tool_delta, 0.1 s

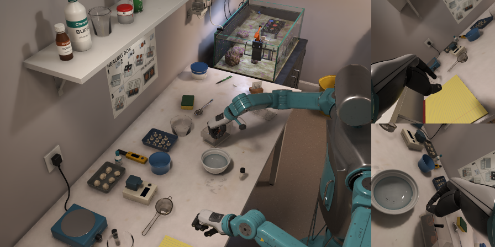R 120 1166 1334, 3 99 16, -100 2 6, 0, tips 15 38 123, 17 52 124, 7 45 64. L 38 1091 780, -28 95 15, 84 32 -44, 9, tips 15 -30 124, 15 -64 125, 7 -44 74. Base. Camera 1288, -1 63 77, 100 2 0

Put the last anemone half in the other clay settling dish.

R474496504503502482500t500503499i500497499m500500500 L500500500500500500499t500500500i500500500m500500500
